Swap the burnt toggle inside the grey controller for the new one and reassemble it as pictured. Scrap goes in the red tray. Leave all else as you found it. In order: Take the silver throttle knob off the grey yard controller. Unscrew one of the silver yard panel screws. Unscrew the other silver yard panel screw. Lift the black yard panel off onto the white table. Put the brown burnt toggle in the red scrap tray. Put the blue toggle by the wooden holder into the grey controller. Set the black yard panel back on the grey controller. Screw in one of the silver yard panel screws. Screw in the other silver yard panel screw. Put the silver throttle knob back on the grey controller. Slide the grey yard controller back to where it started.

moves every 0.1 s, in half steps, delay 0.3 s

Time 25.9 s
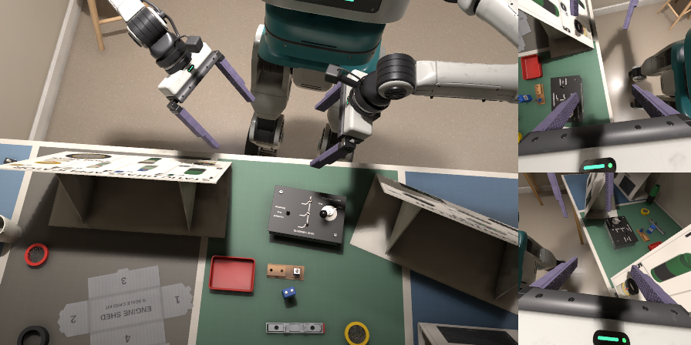C568 R485719368558572462445500416128e402666454 L531719359463593505512500599128e631651352

R502500498 B502500487
hold
hold
L502500500
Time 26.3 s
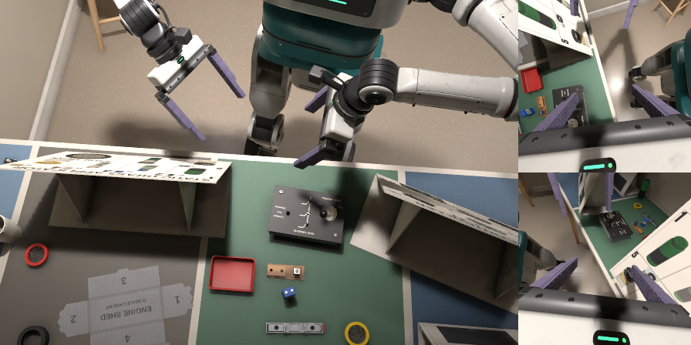C568 R479719371555572457439500421128e403666464 L524719359464593508521500598128e623651343

L502500500500498500500
L500500500
hold
hold
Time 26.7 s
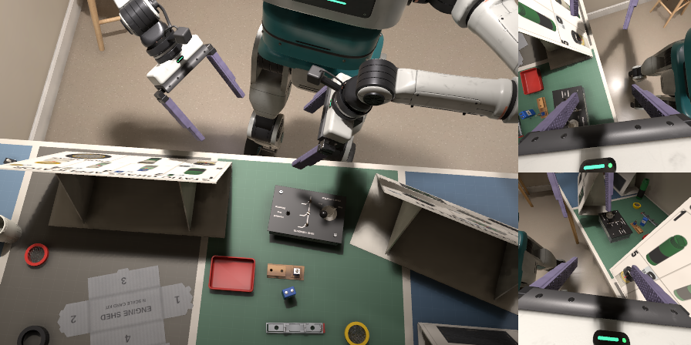C568 R478719371555572457438500422128e403666465 L523719359464593508521500598128e622651342

L503508480499500496500
L507518457499498492500
L509528435498498488500
L511534419496498485500
L512538411497498483500
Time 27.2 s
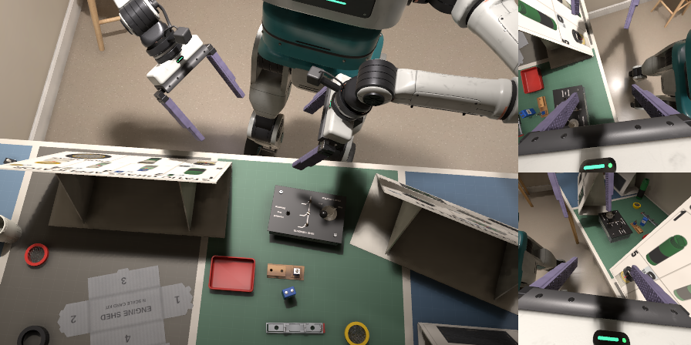C568 R478719371555572457438500422128e403666465 L523719357465593507521500598128e622651342

L513538407495498483500
L512536415495498483500
L512530427496498485500e467498493
L509520445496498489500e475500494
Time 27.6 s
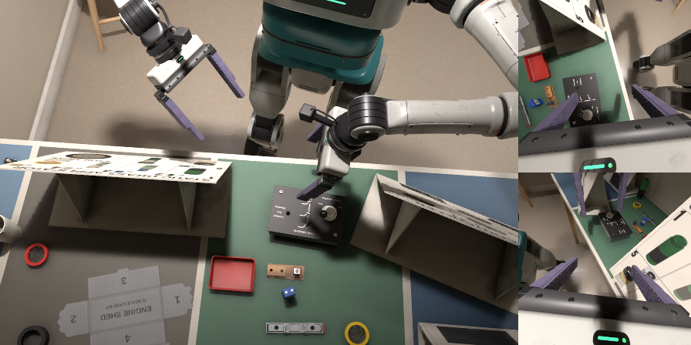C568 R478719371554572457438500422128e403666465 L526726340475597506519499598128e618654341

L504512464e483504495
L503508482496500497500
hold
hold
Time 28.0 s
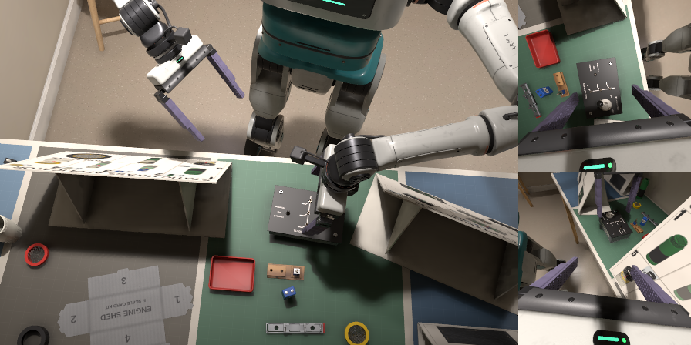C568 R478719371554572457438500422128e403666465 L529733325485599504518499598128e611655339

hold
hold
L496518501
L494534501
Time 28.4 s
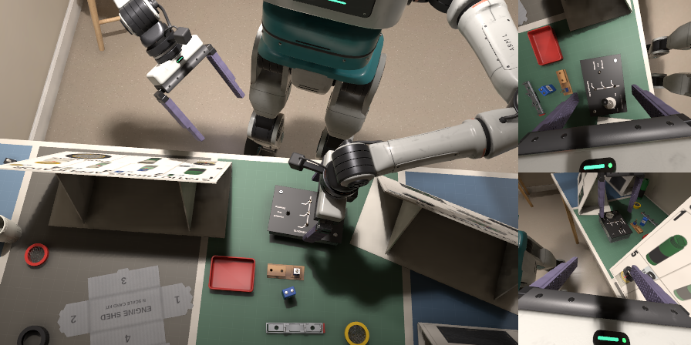C568 R478719371555572457438500422128e403666465 L529734322486599502518500598128e610655338

L494540501
L494534501
L494532501
L496530501
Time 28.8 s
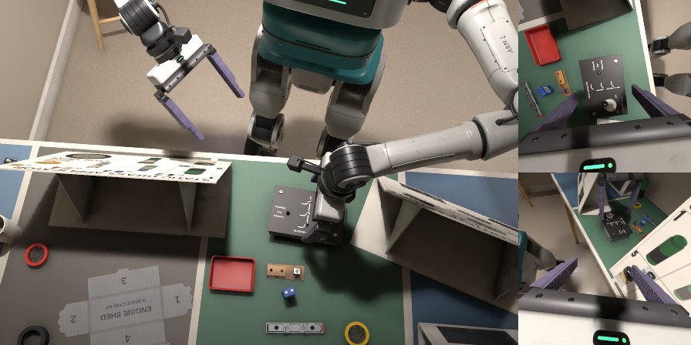C568 R478719371555572457438500422128e403666465 L528737323487599502518500598128e609657338

L498528502
L496524501
L498514500
L500506500
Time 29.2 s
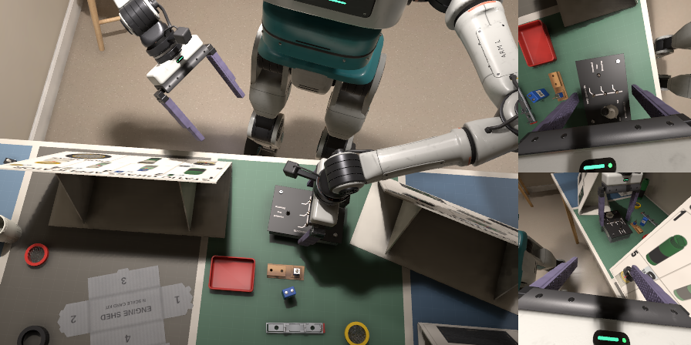C568 R478719371555572457438500422128e403666465 L527744323486599502518500598128e608661337

L500500500
L500500500500500500460
L500498500500500500460
L500500500500500500460
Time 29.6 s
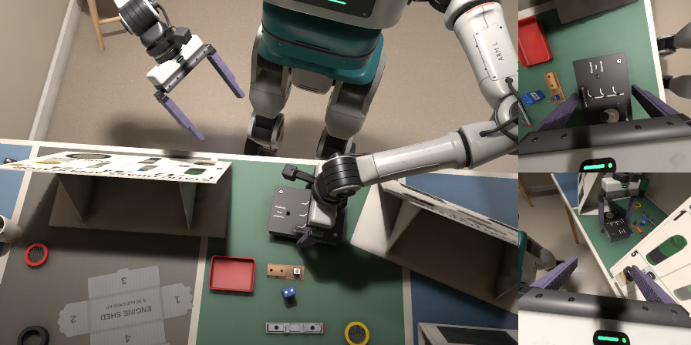C568 R478719371555572457438500422128e403666465 L527748323486599502518500598128e607662337

hold
L500500500500500500460
L500500500500500500490
L500500500500500500490
L500500500500500500490
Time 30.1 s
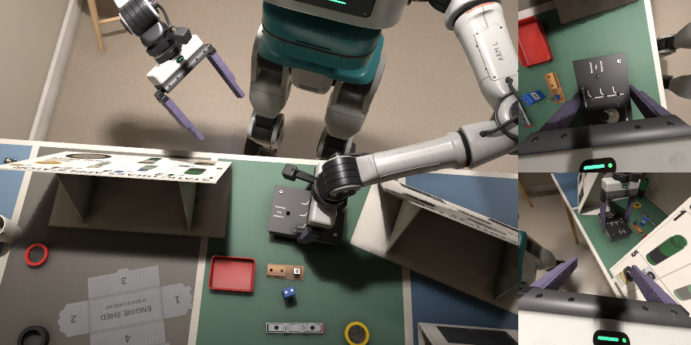C568 R478719371555572457438500422128e403666465 L527748323486599502518500598111e607662337

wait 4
L495488503
L490478511500498500500
L475480528500496500500
L464488547500496500500
L457494556500494500500
L456496558500494502500e460490498
L456496558502494502500
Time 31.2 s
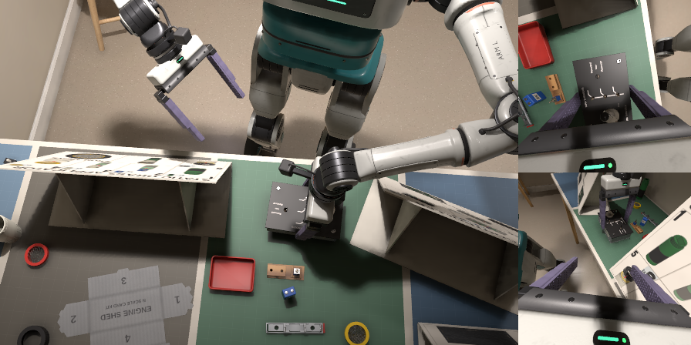C568 R478719371555572457438500422128e403666465 L524745326487599502516500599111e605661337

L459496554502494500500
L467500543500496500500
L477506529500498500500
L490512515
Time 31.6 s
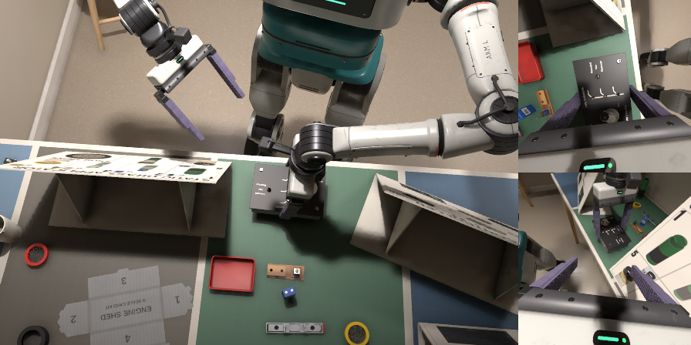C568 R478719371555572457438500422128e403666465 L515745338486599501512500599111e597660336

L497516506500498500516
L500510500
L500502500
hold
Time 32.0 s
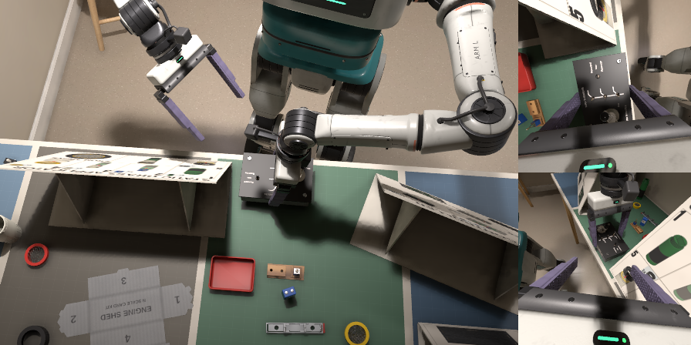C568 R478719371555572457438500422128e403666465 L509747345487599501510500600111e591661336

hold
hold
hold
hold
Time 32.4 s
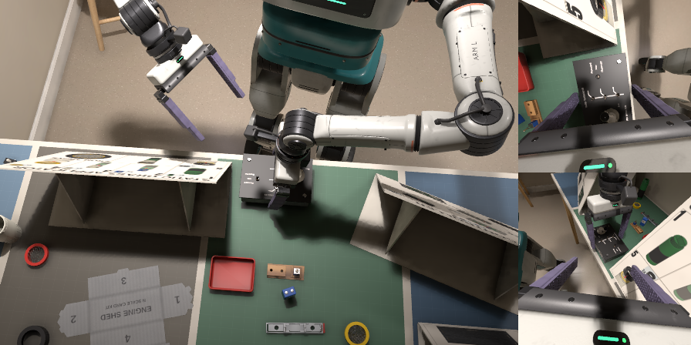C568 R478719371555572457438500422128e403666465 L509748345486599501509500600127e590661336

R518506489500504500486 L504480499
R541514474500508500500 L506460499500500500460
R563522462500512500500 L507442497500494502460
R576526454500516500500 L510438500497484504460
R585528449498518500500 L520450503494468509460
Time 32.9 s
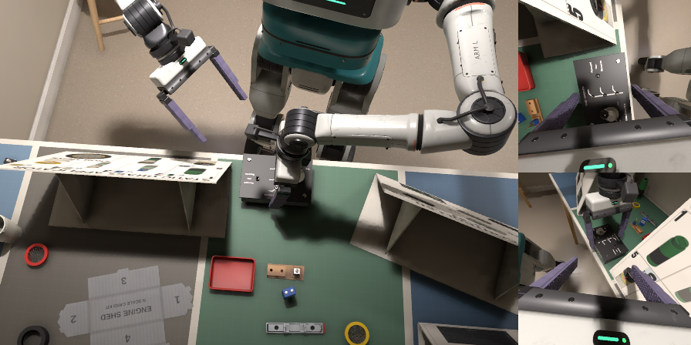C568 R480720370554572456437500422128e403666463 L510746345487599501509500600127e591660336

R588528447498518500500 L534468505493452515460
R583524449498516500500 L541478507495446517466e563478508
R572522455498514498500 L543480509497448520500
R550518468498512498500e540536431 L537480508497454520500
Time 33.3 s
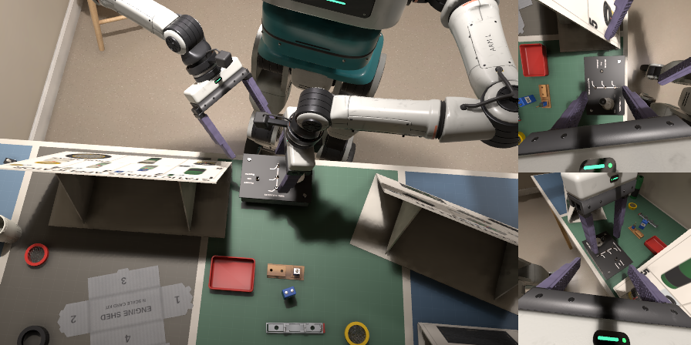C568 R498726360548572450428500431114e403675441 L513734345482598495491503600073e597654337

R531510481498508500500 L531484507497460516500
R516504490 L521488505500472512500
L514492502501482508500
L508498501
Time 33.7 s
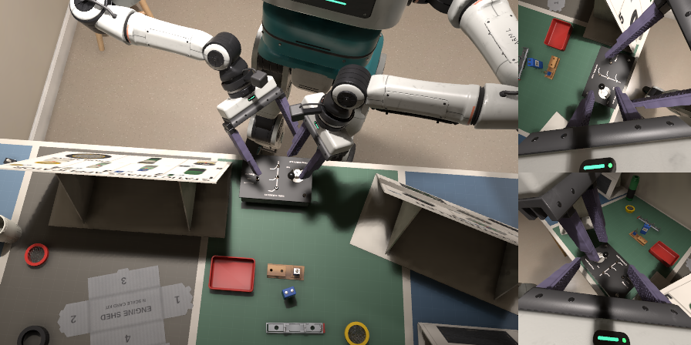C568 R512731351544571445422500438114e412687419 L522729347471594483455502589049e611651339

L502500500500496500500
hold
hold
hold
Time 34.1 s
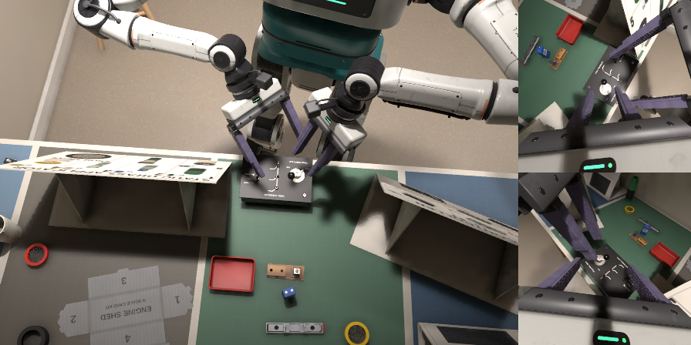C568 R513731351543571444421500438114e414688417 L525728347469593479444500583049e617651341

R508518489 L494522497500500500494
R516536478500498500500 L489544494
R521544471 L487552492
R521542471 L487544490
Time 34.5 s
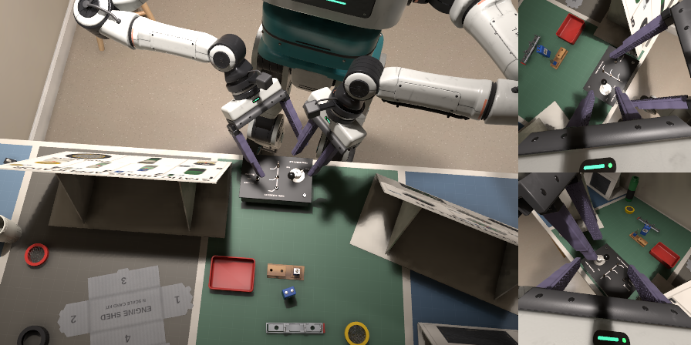C568 R513731350543571444421500438114e414688417 L524728347469593479444500583049e616651340

R515534482 L487536492
R505528495 L491528494
R498522502 L494516497
R495530505
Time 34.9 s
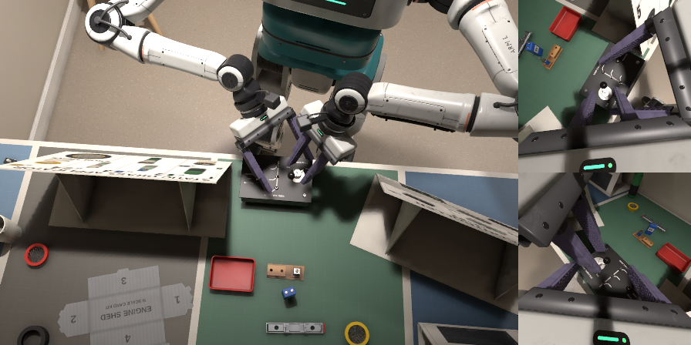C568 R518741345544571445422500438114e419694413 L522739345469593479444500583043e613657339

R493540507
R489546508
R489548508 L500500498500500500460
L500500498500500500460
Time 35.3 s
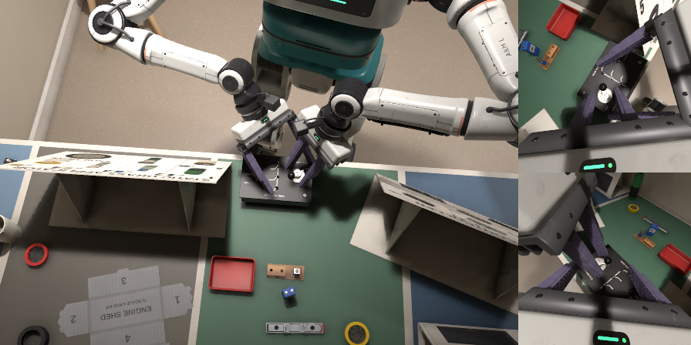C568 R518742344546568443422500437114e419696414 L521741345469593479444500583043e611660338

R487548506 L498500498500500500460
L498500498502500498469
Le496490499
L498500498500500500500
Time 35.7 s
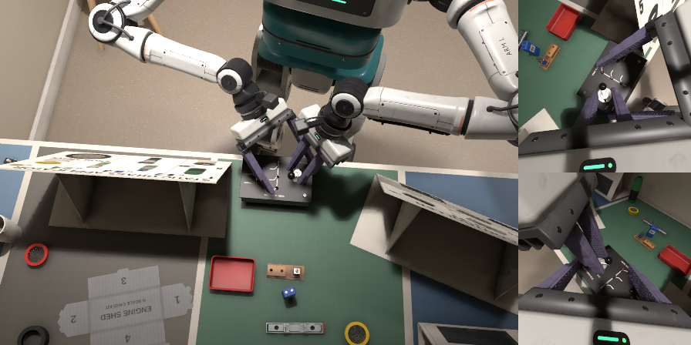C568 R519742345547566442422500437114e419697416 L521741345469593478444500583031e611660338

hold
hold
hold
hold
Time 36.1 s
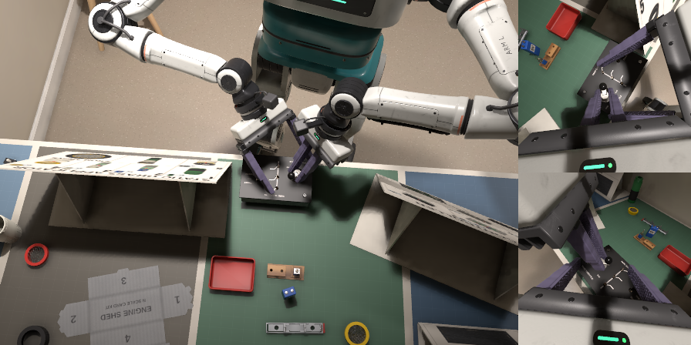C568 R518742345547566442422500437114e419697416 L521741345469593479444500583018e611659338

L496494497
L494488497
L494482497
L495484495
L493486495
L495484495
L499482496
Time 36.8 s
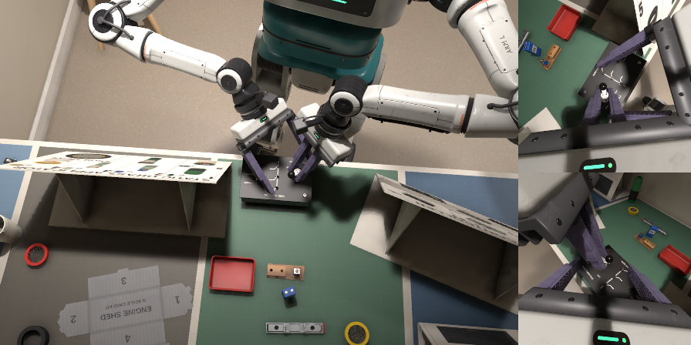C568 R518742345547566442422500437114e419697416 L521739345470593479443501582018e610657338

L501478496
hold
hold
L499500496
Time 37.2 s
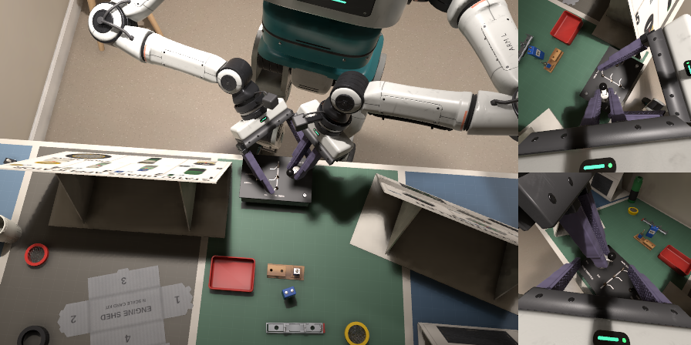C568 R518742345547566442422500437114e419697416 L520736345469593479444500583018e611656338

hold
R489546506
R489534502e505494485
R492518501 L499502494
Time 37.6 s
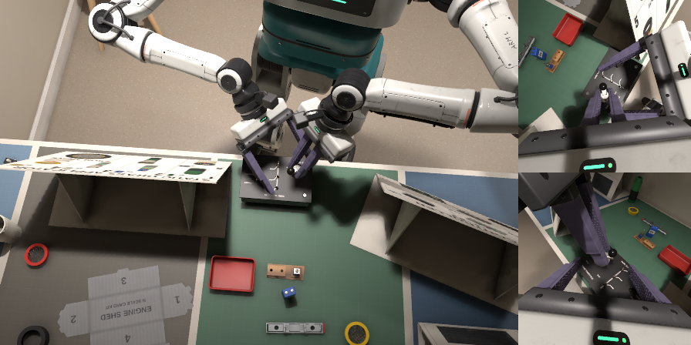C568 R518742345547566442422500437114e419697416 L520734345469593479444500583018e611655339

R492500501 L494502477502496500500
R487482508 L487500455502492500500
R478458521 L480500434500488500500e486496498
R462448536502498502460 L477500419498486500500e476496496
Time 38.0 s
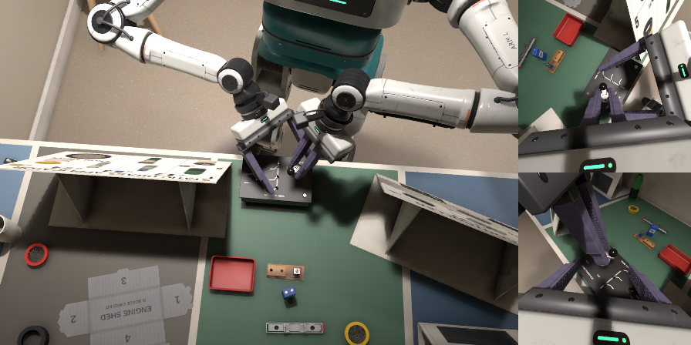C568 R518742345546568443422500437114e419696414 L520733344469593479444500583018e611655339

R438458543502494500460 L474502409498484500500e472500496
R420470542502490500460 L474510409500482500500
R410480542502488502460 L480534424500482502500
R406486540502488502464 L488558449498482502500
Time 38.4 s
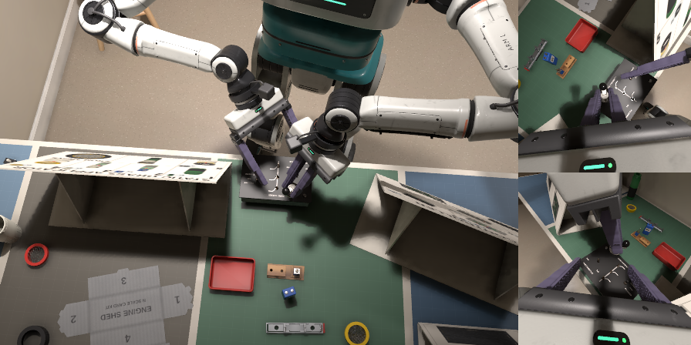C568 R513734349544571445422500437114e415690417 L516733331471593477437500578018e608655338

R405490537502486500500 L496566475498484502500
R405490537502486500500 L499558492498488500500
R413490535500488500500 L502546500498494500500
R428490529500490500500 L500532502
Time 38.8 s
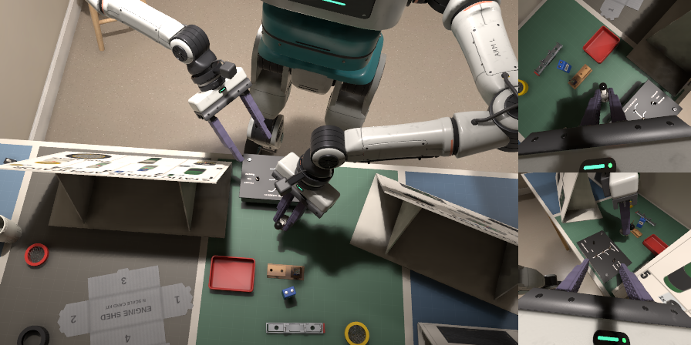C568 R494729358548572449427500431074e404677440 L512740315475593474427499569018e602659337

R448492522500492500500 L500526500
R465496515 L500524500500500500527
hold
R496502501 L500504500
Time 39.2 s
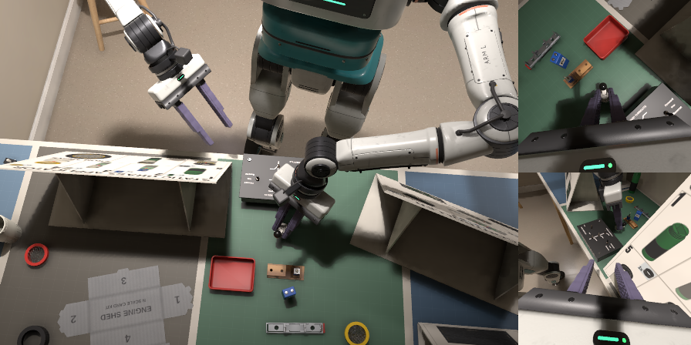C568 R475727365552572453433500425050e403669461 L512750314476593471424500564018e600665336

hold
hold
hold
hold
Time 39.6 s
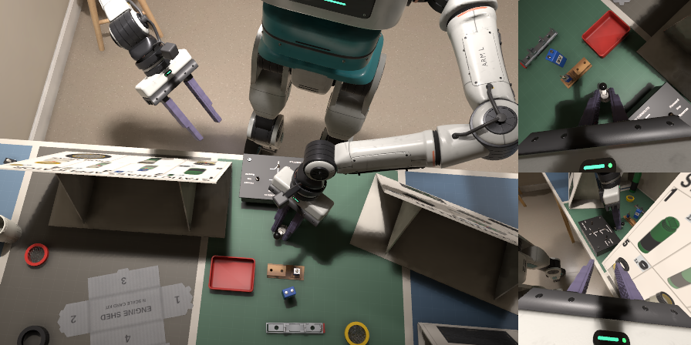C568 R471726367553572454435500424050e403667465 L512753314476593471424500564032e599666336

R500500500500498500500
hold
hold
hold
L507478507
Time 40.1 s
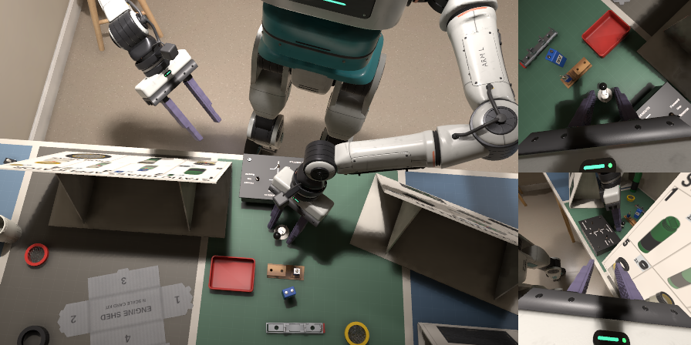C568 R471726367553572455435500424050e403667465 L512753314476593471424500564045e599666336

L512454514500504498475
L512446514496528489500e510454502
L510452512491554480500
L507460507488578472500
L503468505487594468500
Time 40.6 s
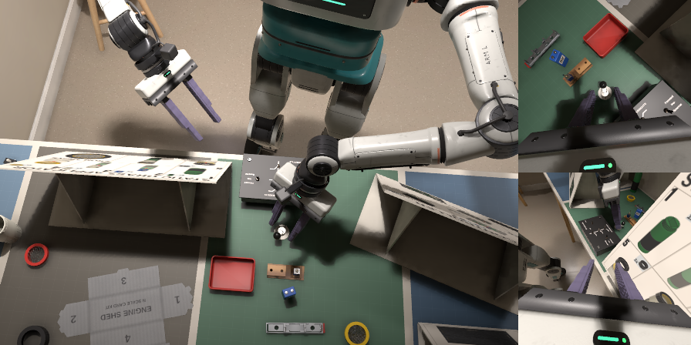C568 R471726367553572455435500424050e403667465 L513748315476593472424500565045e601664336

L503474505487600468500
L507480509489602468500
L508484513491604470500
L512488516492604472500e496486501
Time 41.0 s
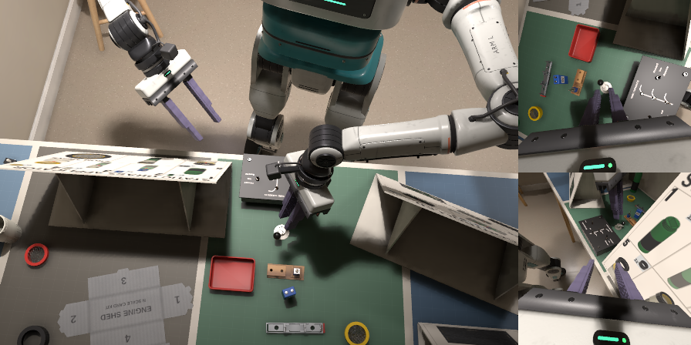C568 R471726367553572455435500424050e403667465 L515740317479595475462515591020e601655337

L515494521494604475500e498486502
L519498523494606475500
L518500527496606477500
L518500527497606479500
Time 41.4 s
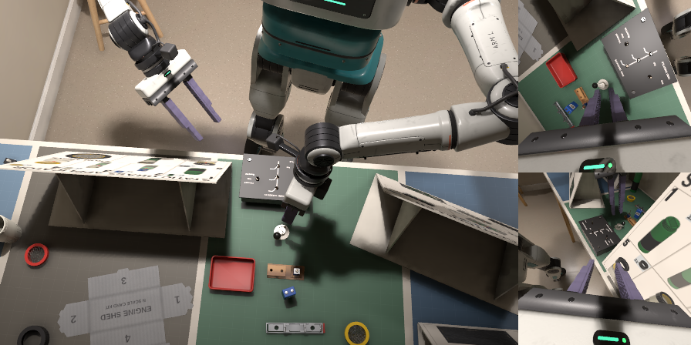C568 R471726367553572455435500424050e403667465 L517735320485597483549523584020e599651337

L520502528499606482500
L520502528501606482500
L518500527503606484500e500498500
L518500527504606487500e500498500
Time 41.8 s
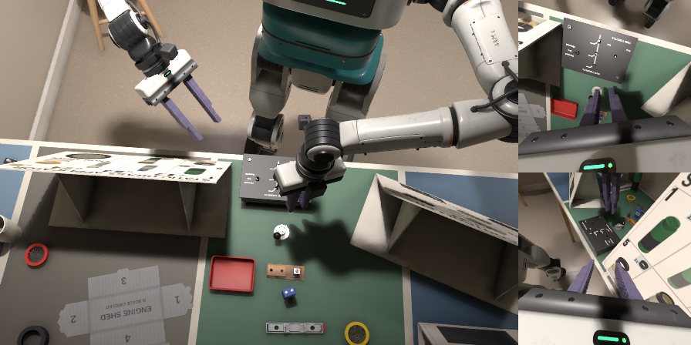C568 R471726367553572455435500424050e403667465 L520735325491599489597511522020e599650337

L515504523506598489500e496504499
L512512516506588491500
L505522507503572494500
L502530502503556496500
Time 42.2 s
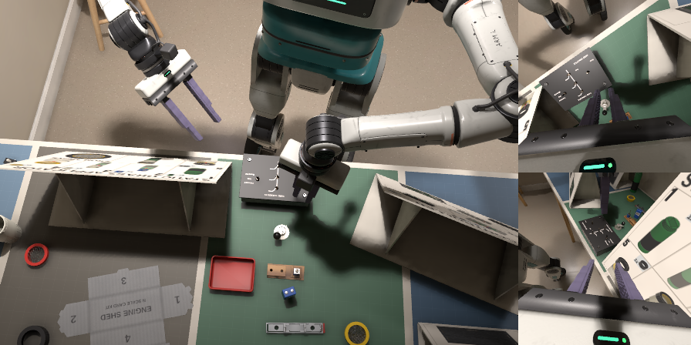C568 R471726367553572455435500424050e403667465 L524735331496600496584501445020e600650337

L500532500500544498500
L500530500500534500500
L500518500500520500500
hold
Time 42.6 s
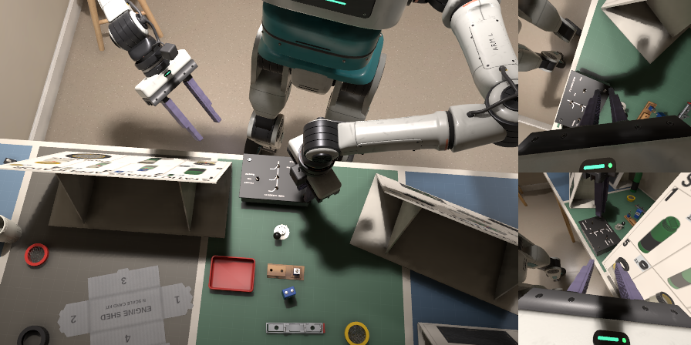C568 R471726367553572455435500424050e403667465 L526739333500600500546500411020e599654337

hold
L500500500500500502480
hold
L500500500500500500500
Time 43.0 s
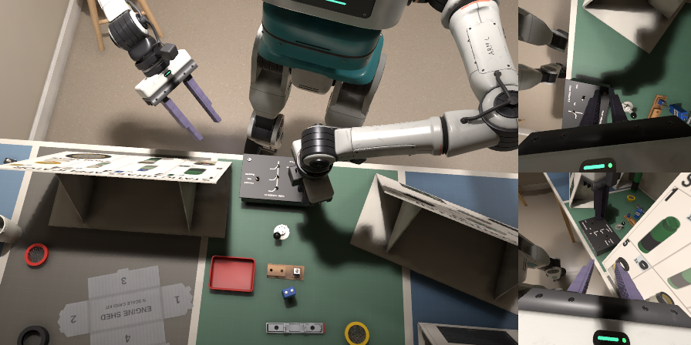C568 R471726367553572455435500424050e403667465 L526744333500600500526500404020e598656337

hold
hold
hold
hold
